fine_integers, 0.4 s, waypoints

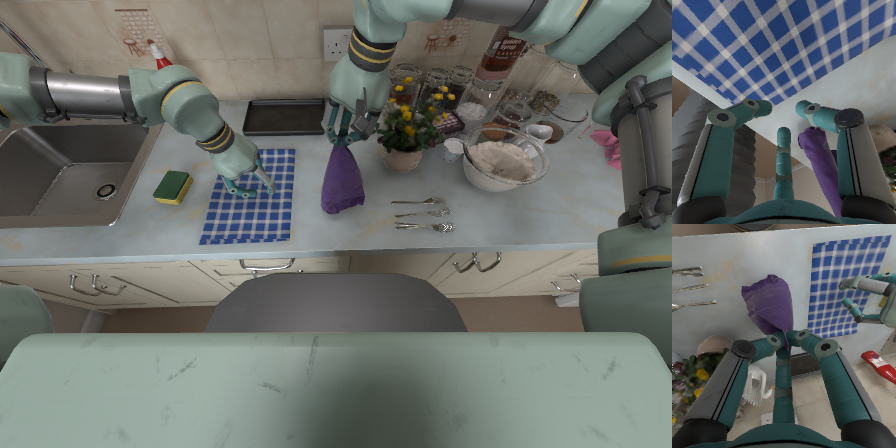R 468 -13 1160, 8 21 -98, 53 82 21, 0, tips 0 -5 147, 7 5 147, -6 2 148. L 465 178 1020, 8 -23 -97, 100 0 8, 33, tips 0 24 147, 21 -12 147, -21 -12 146. Base. Head 0 60. Camera 94 1 1485, 50 0 -87, 0 -100 0
46798,-1289,115952,8772,29810,3454,0,0,-468,14696,683,507,14706,-601,245,14830,46488,17787,101975,20683,20538,-1543,3260,0,2395,14651,2111,-1211,14656,-2128,-1237,14626,0,0,0,-20,10459

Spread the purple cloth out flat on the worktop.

46967,-547,115863,13489,28428,3435,5564,0,2950,11976,-3326,-1863,10474,3568,-2024,10324,46476,18917,101990,20530,20401,-1792,3246,0,2405,14651,2139,-1184,14656,-2134,-1250,14621,-12,4,2,-22,10459
